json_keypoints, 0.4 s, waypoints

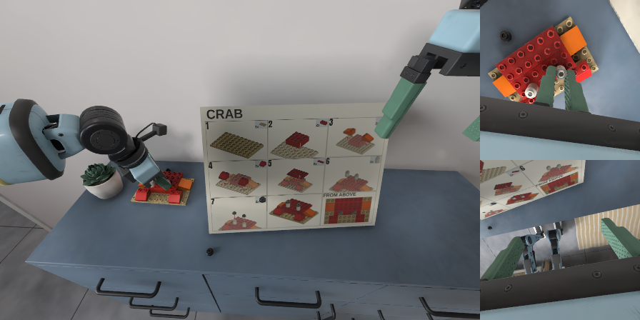R 458 -242 306, 0 0 -100, 0 -100 0, 110. L 553 229 52, 20 -20 -96, -73 -68 -1, 14. Base. Camera 242 4 439, 73 4 -68, 5 -100 0
{"right": {"points": [457.9, -242.0, 426.3, 457.9, -176.9, 306.4, 457.9, -306.9, 306.3]}, "left": {"points": [530.0, 253.4, 167.1, 540.9, 217.4, 51.9, 566.1, 240.9, 52.1]}, "base": [0.0, 0.0, 0.000]}

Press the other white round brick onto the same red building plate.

{"left": {"points": [530.2, 253.4, 167.2, 535.5, 212.3, 51.9, 571.6, 246.0, 52.1]}, "base": [-0.1, 0.1, 0.000]}
